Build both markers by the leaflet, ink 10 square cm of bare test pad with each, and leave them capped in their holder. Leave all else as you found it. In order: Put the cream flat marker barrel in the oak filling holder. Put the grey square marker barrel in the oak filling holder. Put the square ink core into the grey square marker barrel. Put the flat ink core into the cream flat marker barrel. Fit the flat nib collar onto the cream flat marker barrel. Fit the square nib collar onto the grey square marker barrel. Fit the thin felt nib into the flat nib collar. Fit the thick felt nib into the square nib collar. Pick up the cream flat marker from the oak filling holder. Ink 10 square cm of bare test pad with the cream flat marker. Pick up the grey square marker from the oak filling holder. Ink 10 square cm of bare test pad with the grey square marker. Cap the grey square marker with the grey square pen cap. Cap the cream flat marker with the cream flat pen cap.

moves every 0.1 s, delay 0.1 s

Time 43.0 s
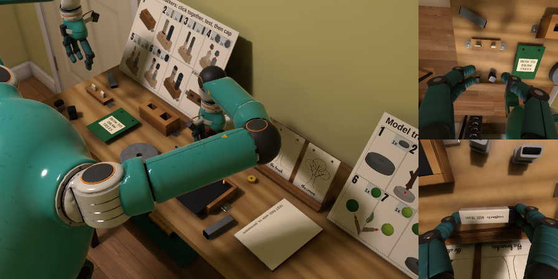C543 R500739507500600500436500577094t500443646i512554647m488554647e523670437 L403705562500600500569500428045t500532645i512470646m488470646e329657561

Rt500504500i500498500m500498500
Rt500509501i500495501m500495501
Rt500511501i500493501m500493501
hold
R500499500t500511500i500490500m500490500
R500494500
R499489500
R494484500500496500500
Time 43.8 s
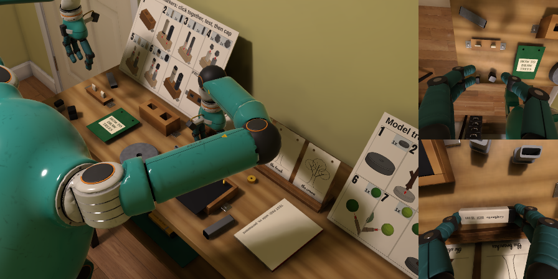C543 R500738507500600500436500577091t500445646i512553647m488553647e523670436 L403705562500600500569500428045t500532645i512470646m488470646e329657561

R488483500500490500500
R481494499500485500500
R478506499499483500500
R483513499499487500500
R491514500500493500500
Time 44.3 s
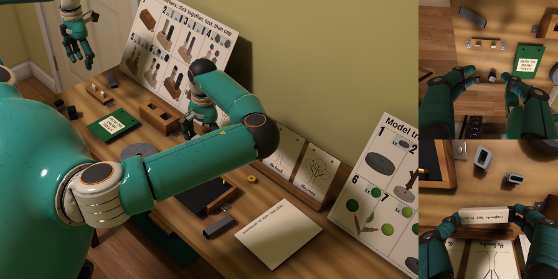C543 R493734507500600500422500563091t500444645i512552647m488552647e522668438 L403705562500600500569500428045t500532645i512470646m488470646e329657561

R497510500
R499506500
hold
R500501500
hold
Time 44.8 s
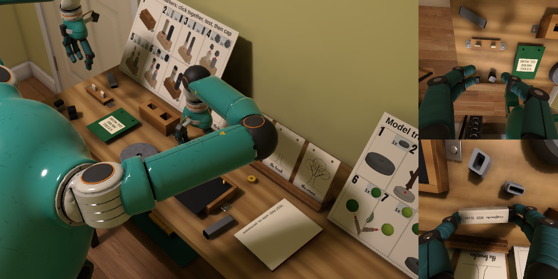C543 R490739507500600500419500558091t500444645i512552647m488552647e522670440 L403705562500600500569500428045t500532645i512470646m488470646e329657561

hold
Rt500506500i500496500m500496500
Rt500501500i500500501m500500501
Rt500498500i500501500m500501500
Rt500497500i500502500m500502500
Rt500496500i500503500m500503500
hold
Rt500499500
Rt500501500
R500498500t500501500i500502499m500502499
R500495500
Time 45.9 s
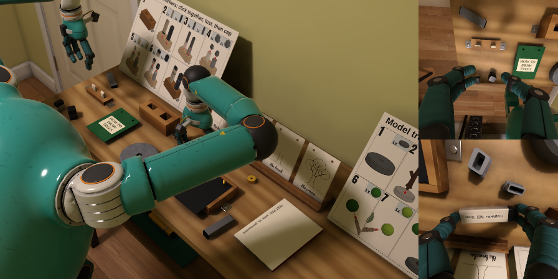C543 R490739507500600500419500558099t500441645i512557647m488557647e522670440 L403705562500600500569500428045t500532645i512470646m488470646e329657561

R500488500i500501500m500501500
R500480500m500501500
R500482500500497500500t500509500i500491500m500491500
R501491499501491500500t500513500i500488500m500488500
R502499498501484501500i500488500m500488500
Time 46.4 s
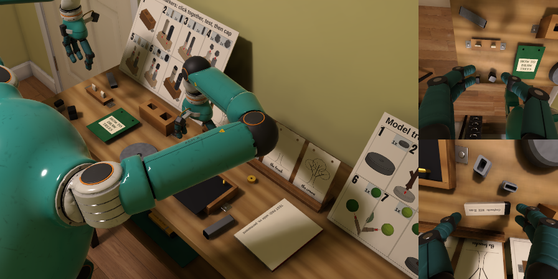C543 R490731507500600501415500553087t500448645i512552646m488552646e522667439 L403705562500600500569500428045t500532645i512470646m488470646e329657561

R503501498501478501500i500488500m500487500
R503501498501474501500t500503500i500488500m500488500
R503501498502473501500t500504500i500488500m500488500e502501495
R503501497502473501500t500506500i500488500m500488500
R504501497502473501500t500508500i500495500m500495500
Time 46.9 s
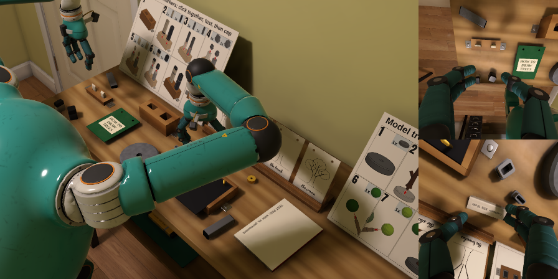C543 R492732506498600503401498514064t500455645i512536647m488536646e523668436 L403705562500600500569500428045t500532645i512470646m488470646e329657561

R504501498501473501500t500512500i500495500m500495500
R503501498501473501500t500512500i500496500m500497500
R503501498502474501500t500502500m500496500
R503501498502473501500t500502500i500498500m500498500
R503501498501473501500t500502500i500498500
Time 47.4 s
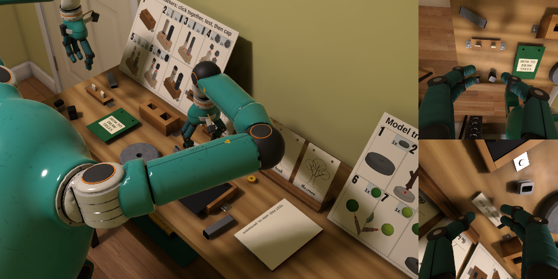C543 R494732504494600505409497460045t500466645i512529647m488529647e525670432 L403705562500600500569500428045t500532645i512470646m488470646e329657561

R503501498501473501500t500507499i500496499m500496499e501501497
R503501498502474501500t500501500i500499500m500499500
R503500498502477501500t500501500i500501500m500501500
R503501498501481501500m500502501
R502501498500485501500m500501500
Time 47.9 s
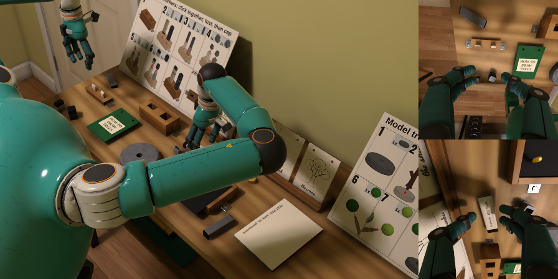C543 R495733503491600504433497426041t500470645i512527646m488528646e525671430 L403705562500600500569500428045t500532645i512470646m488470646e329657561

R501500499500491500500
R501499500501496500500
hold
hold
hold
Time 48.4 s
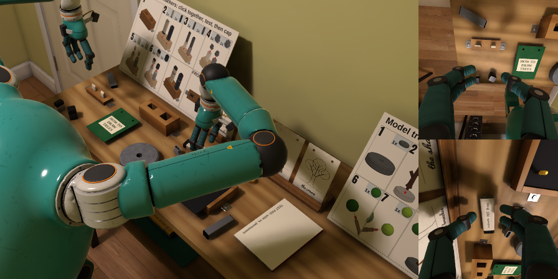C543 R496733503490599504442498418041t500470645i512528646m488528646e526672430 L403705562500600500569500428045t500532645i512470646m488470646e329657561

hold
R500504500
R501507500
R501509500
R501510500
R500509500
R500507500
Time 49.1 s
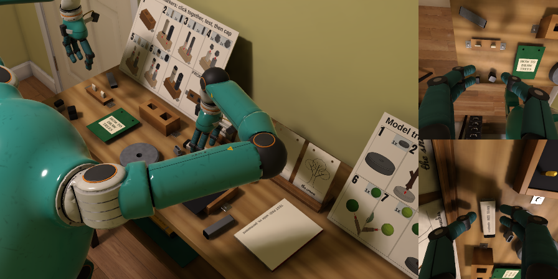C543 R496736503490599504442498418041t500470645i512528646m488528646e526674430 L403705562500600500569500428045t500532645i512470646m488470646e329657561

R500505500
R501504500t500504500i500496500m500496500
R500503500499500500500i500495500
Rt500504500m500496500
Rt500504500i500495500m500496500
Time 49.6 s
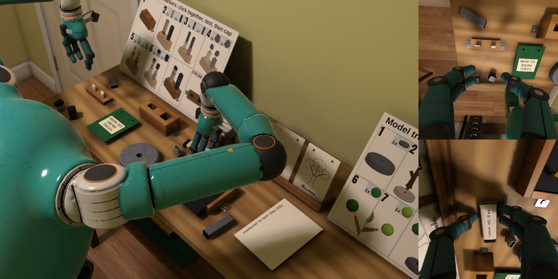C543 R496739503490599504442497418036t500473645i512526646m488526646e526675430 L403705562500600500569500428045t500532645i512470646m488470646e329657561

Rt500504500i500495500m500496500
Rt500504500m500496500
Rt500504500i500495500m500496500
Rt500499500i500500501m500496500
Rt500501500i500499500m500499500
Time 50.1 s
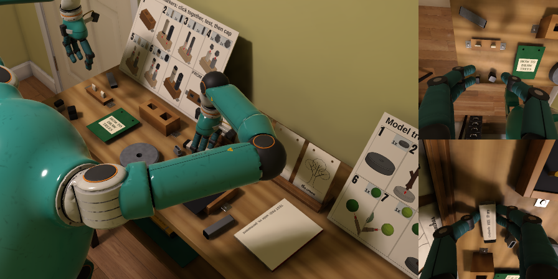C543 R496739503490599503442497418026t500478645i512520647m488521646e526675430 L403705562500600500569500428045t500532645i512470646m488470646e329657561

Rt500512496i500491497m500492498
Rt500525490i500482493m500484494
R501500499t500531484i500476489m500477490
R501495499501500500500t500529485
R500487500501500499500t500529485i500475489m500476489
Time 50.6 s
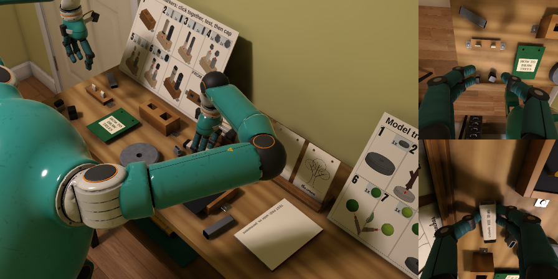C543 R496739503490599503442497418022t500480645i512519646m488520646e526675430 L403705562500600500569500428045t500532645i512470646m488470646e329657561

R495476504501497495500
R489468508501493490500m500476490e493475515
R481465514501489483500e487469527
R476467518501486477500e480471538
R473470520502484474500
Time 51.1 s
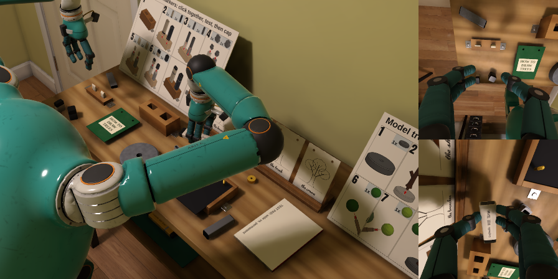C543 R492726506505600505451507413022t500481644i512519646m488519646e523665436 L404705562500600500569500428045t500532645i512470646m488470646e329657561

R473475519502484474500
R474478519502484474500
R473480519502484474500e462474538
R473482519502484474500e455468535
R474485518502484474500e453471531
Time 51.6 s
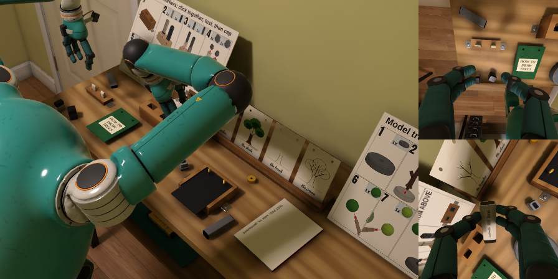C543 R479712517548586517487526404021t500481644i512519646m488519646e506651458 L404705562500600500569500428045t500532645i512470646m488470646e330657561

R474488518502484474500e449474528
R474490518502484474500e445477525
R474491518502484474500e447485522
R474494518502484474500
R475497518502484475500
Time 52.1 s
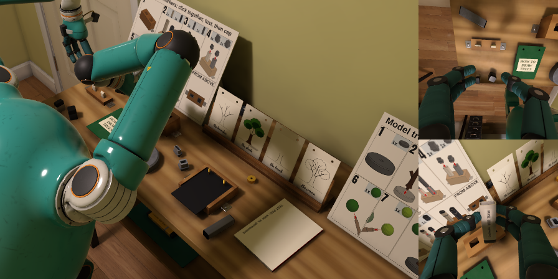C543 R465705527576553538529525408021t500481644i512519646m488519646e479638473 L403705562500600500569500428045t500532645i512470646m488470646e330657561

R476499518502484475500
R479503518501485476500
R484508518501487479500
R492513516501491485500
R499514513501494490500
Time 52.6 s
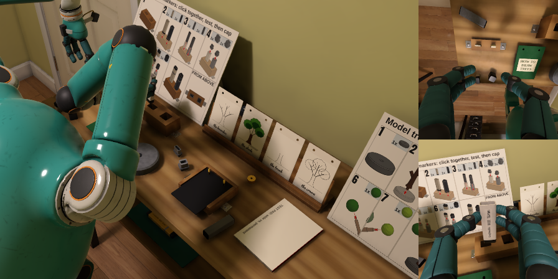C543 R454705537578517561561506421021t500481644i512519646m488519646e456642481 L403705562500600500569500428045t500532645i512470646m488470646e330657561

R501510507
R500504502500498499500
hold
hold
hold
